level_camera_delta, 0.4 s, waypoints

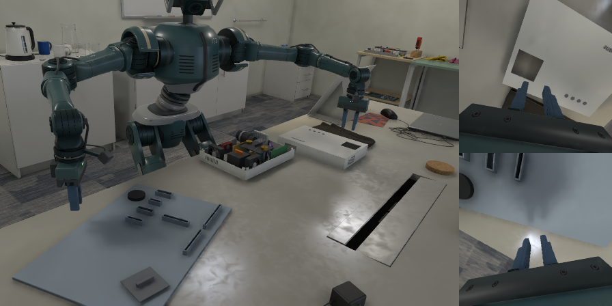R -344 505 799, 1 100 0, 16 0 -99, 21. L 519 460 1428, 0 100 0, -87 0 49, 30. Base. Camera 578, 3 40 92, 100 -7 0

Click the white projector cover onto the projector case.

R500500500500500500500 L500500500 B494556429
